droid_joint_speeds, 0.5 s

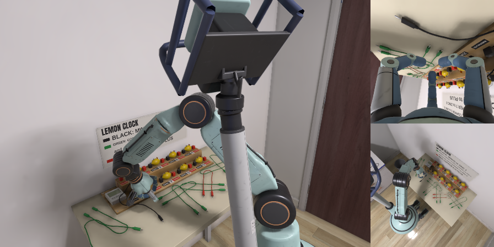R joints -36 25 99 -37 65 64, 417 170 82, 11 -49 -87, 98 -7 16, 28, tips 0 -22 133, 19 11 133, -19 11 133. Torso joints 195. Base. Camera -300 563 697, 72 -60 -34, -65 -76 -4

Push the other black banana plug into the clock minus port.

[0.43, 0.14, -0.31, 1.14, 0.33, -1.02, 0.80, 0.000, 0.000, 0.000, 0.000, 0.000, 0.000, 0.000, 0.000, 0.000, 0.000, 0.000, 0.000, 0.000]
